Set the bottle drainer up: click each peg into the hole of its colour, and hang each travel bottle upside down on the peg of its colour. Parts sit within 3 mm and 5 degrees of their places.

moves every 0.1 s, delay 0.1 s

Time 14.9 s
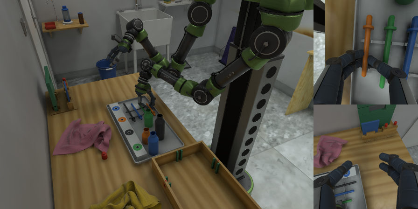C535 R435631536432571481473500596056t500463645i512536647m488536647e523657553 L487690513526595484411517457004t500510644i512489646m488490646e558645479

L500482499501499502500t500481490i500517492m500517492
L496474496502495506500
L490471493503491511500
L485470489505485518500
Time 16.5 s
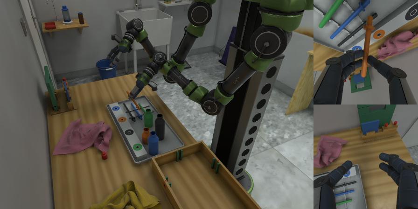C535 R435631536432571481473500596056t500463645i512536647m488536647e523657553 L465661494440579493479476405003t500510644i512489646m488490646e568653470

L485491479507478527500t500474485
L486494480507478527500t500480490i500519491m500519491
L487497481507478527500t500482492i500518492m500517492
L488502482507479526500t500482491
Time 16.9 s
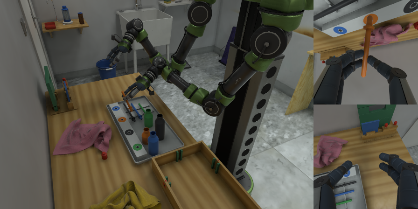C535 R435631536432571481473500596056t500463645i512536647m488536647e523657553 L459658487421558480512482402004t500510644i512489646m488490646e570654469

L490506484507480525500t500481490m500518491
L493512487506481523500t500481491
L495516491505484519500
L498517495504490513500
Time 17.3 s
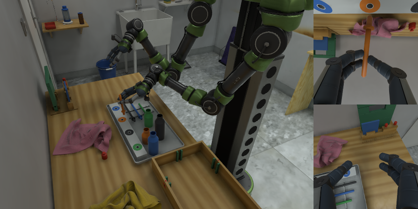C535 R435631536432571481473500596056t500463645i512536647m488536647e523657553 L455660482414539466535495406004t500511644i512489646m488490646e568653470

L500513497502495506500
L501507499501498502500
hold
hold
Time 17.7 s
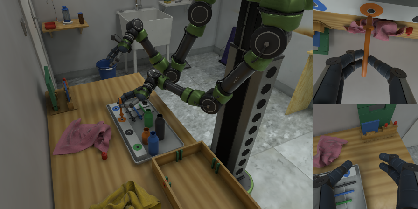C535 R435631536432571481473500596056t500463645i512536647m488536647e523657553 L454664481414530459544502410004t500511644i512489646m488490646e567652471

hold
L501501498500500499500
L500503497500500498500
L500504497
L501505499
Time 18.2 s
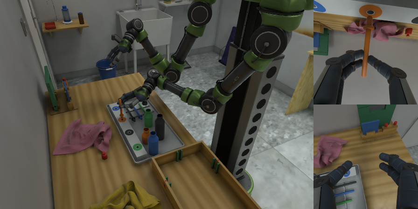C535 R435631536432571481473500596056t500463645i512536647m488536647e523657553 L454665480415531459544501410004t500511644i512489646m488490646e566652471

L502507500
L502509500
L501512500
L501514499
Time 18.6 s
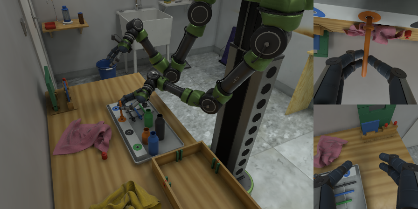C535 R435631536432571481473500596056t500463645i512536647m488536647e523657553 L454668480415532459544501410004t500511644i512489646m488490646e566652471

L501514499
L502512499
L502509500
L502509500t500480490i500519490m500519490
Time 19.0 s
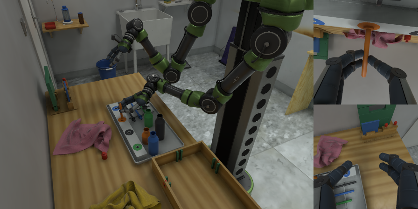C535 R435631536432571481473500596056t500463645i512536647m488536647e523657553 L454672480414531459544501410004t500511644i512489646m488490646e566652471

Lt500477488i500521489m500521489
Lt500474485i500524487m500523487
Lt500473485i500524487m500524487
Lt500471482i500523488
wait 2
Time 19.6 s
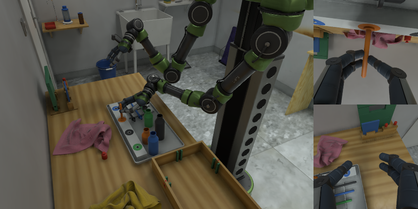C535 R435631536432571481473500596056t500463645i512536647m488536647e523657553 L454672480414531459544502410003t500510644i512489645m488490646e566652471

L502505499
L502503499
L502501499
L502499499
L502498499
hold
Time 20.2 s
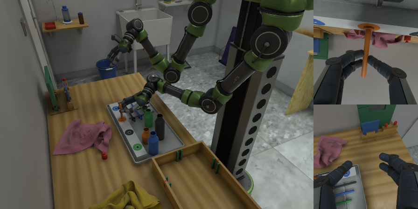C535 R435631536432571481473500596056t500463645i512536647m488536647e523657553 L454672480414531459544501410003t500510644i512489646m488490646e566652471

L502498500
L502498500t500477487i500519491m500520490
Lt500480490i500516493m500516492
Lt500477488i500519492m500519491
Lt500480489i500517492m500517492
Lt500477488i500519491m500519491
Lt500488495i500510496m500510496
Lt500500501i500501500m500501500
Lt500501500i500499500m500499500
Lt500502500i500497500m500498500
